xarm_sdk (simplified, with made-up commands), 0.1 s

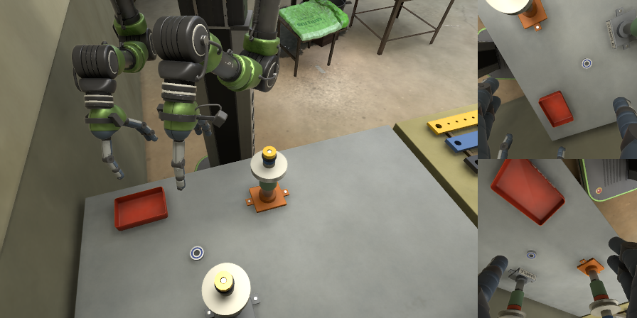R 444 -109 223, 8 30 -95, -97 26 0, 117, tips 0 -68 146, 12 66 147, -12 66 147. L 496 76 308, 0 0 -100, 100 -8 0, 126, tips 0 75 145, 12 -74 147, -12 -74 147. Base. Camera 859 260 776, -61 -14 -78, -15 99 -6
right.set_servo_cartesian([444.0, -109.0, 222.7, 179.8, 18.1, -105.2])
right.set_gripper_position(788)
right.move_thumb(0.0, -67.6, 145.7)
right.move_index(11.5, 66.4, 147.0)
right.move_middle(-11.5, 66.4, 147.0)
left.set_servo_cartesian([496.3, 75.5, 308.4, -179.8, 0.2, 85.5])
left.set_gripper_position(850)
left.move_thumb(0.0, 75.2, 145.4)
left.move_index(11.5, -74.1, 146.5)
left.move_middle(-11.5, -74.1, 146.5)
base.move(0.0, 0.0, 0.0)

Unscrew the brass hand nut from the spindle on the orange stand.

right.set_servo_cartesian([444.7, -110.4, 222.2, 179.8, 18.1, -105.2])
right.set_gripper_position(791)
right.move_thumb(0.0, -67.9, 145.6)
right.move_index(11.5, 66.7, 146.9)
right.move_middle(-11.5, 66.7, 146.9)
left.set_servo_cartesian([497.1, 74.1, 308.1, -179.7, 0.2, 85.5])
base.move(-2.5, 3.6, 0.0)
